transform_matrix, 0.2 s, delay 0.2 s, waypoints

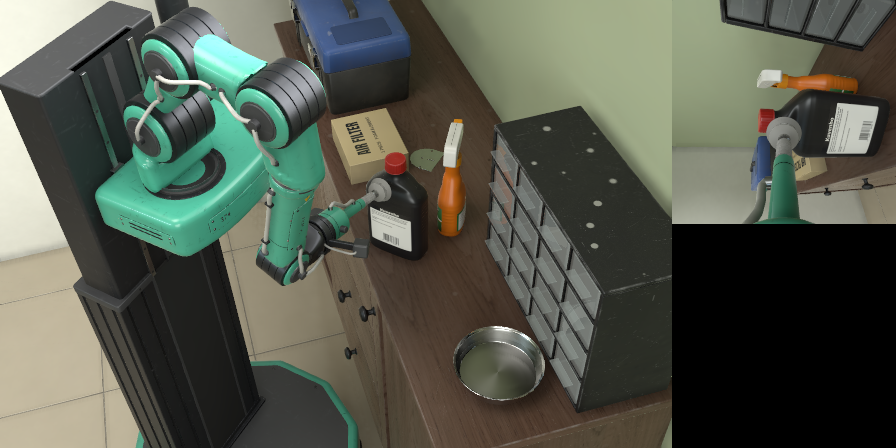R 273 247 199, 9 97 -22, 20 -24 -95, 40. Camera 833 -687 1185, -42 58 -70, 85 51 -8
matrix: 0.975 0.200 0.094 0.273 -0.044 -0.239 0.970 0.247 0.216 -0.950 -0.225 0.199; gripper: 0.040

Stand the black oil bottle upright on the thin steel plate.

matrix: 0.969 0.242 0.039 0.265 -0.028 -0.050 0.998 0.237 0.244 -0.969 -0.042 0.126
